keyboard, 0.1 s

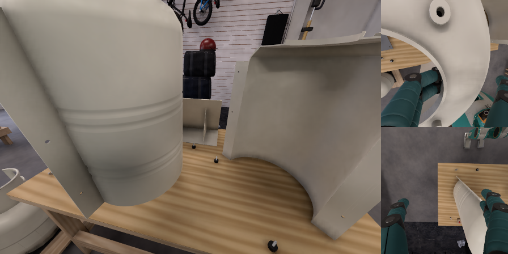R 504 -67 119, 0 100 0, -99 0 14, 126, tips 0 -75 146, 12 74 147, -12 74 147. L -118 -83 349, 19 98 -8, 90 -21 -38, 69, tips 0 96 133, 12 10 130, -12 10 130. Base. Head 8 28. Camera 1073, 0 47 88, 100 0 0

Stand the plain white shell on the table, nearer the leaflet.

L> d2 w1 q3 x15
